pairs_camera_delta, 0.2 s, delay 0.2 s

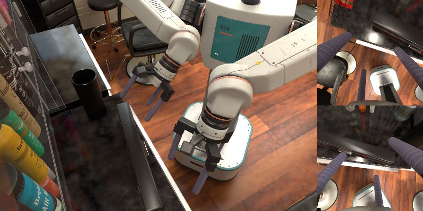R -62 -1 727, -56 75 35, -83 -51 -25, 116. L 89 167 574, -24 84 49, -84 -44 33, 116. Camera 707, -2 -65 -76

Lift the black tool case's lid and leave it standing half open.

R: position x=+27 y=+40 z=-9 rotation rx=-6.1 ry=-15.2 rz=+4.1 | L: position x=-22 y=+36 z=+14 rotation rx=-7.3 ry=-2.6 rz=+4.9
